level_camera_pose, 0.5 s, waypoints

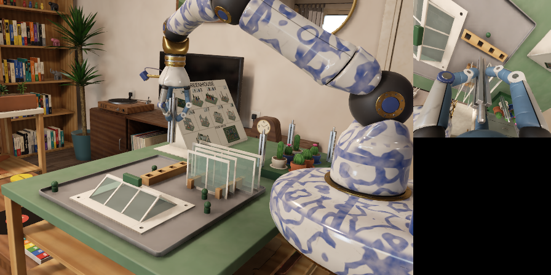R -89 208 1029, -1 100 2, 60 -1 80, 16, tips 0 -16 145, 15 7 145, -14 7 146. Base. Camera 410, 1 25 97, 100 -6 0
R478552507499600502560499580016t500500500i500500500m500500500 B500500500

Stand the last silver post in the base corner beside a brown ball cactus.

R527549507500600501559500581001t500508496i486494493m515493492
